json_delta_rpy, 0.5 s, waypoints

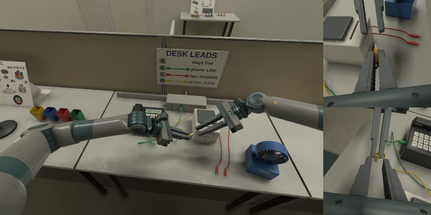R 527 -121 174, -21 79 -58, 97 26 0, 22. L 511 -68 143, 22 -79 -57, -97 -26 0, 8. Base. Camera 133 8 720, 69 8 -72, 11 -99 0

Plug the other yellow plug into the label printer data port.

{"right": {"position": {"x": -7.4, "y": 22.0, "z": -16.8}, "rotation": {"roll": 0.0, "pitch": 0.0, "yaw": 0.5}}, "left": {"position": {"x": 0.0, "y": 0.1, "z": 0.0}, "grip": 0.00}, "base": {"forward": 0.1, "left": 0.0, "turn_left": 0.0}}
